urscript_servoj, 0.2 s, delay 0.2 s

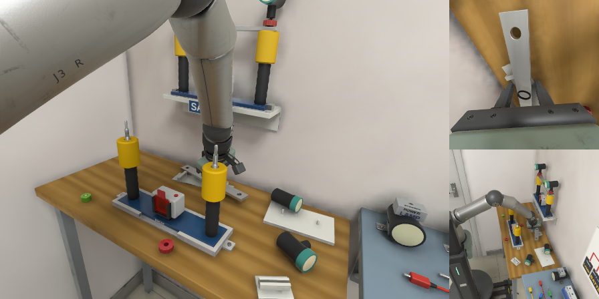R joints 107 52 25 93 -22 20 -61, 76 -641 25, 18 -34 -92, 28 92 -28, 46. Torso joints 518. Base. Camera -216 -95 394, 41 -83 -38, -88 -46 7
servoj([1.8742, 0.9032, 0.4298, 1.6144, -0.3800, 0.3517, -1.0593])
rq_move(149)
set_torso([0.518])
set_base([0.000, 0.000, 0.0000])

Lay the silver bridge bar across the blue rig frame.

servoj([1.8756, 0.9020, 0.4305, 1.6151, -0.3798, 0.3519, -1.0602])
rq_move(255)
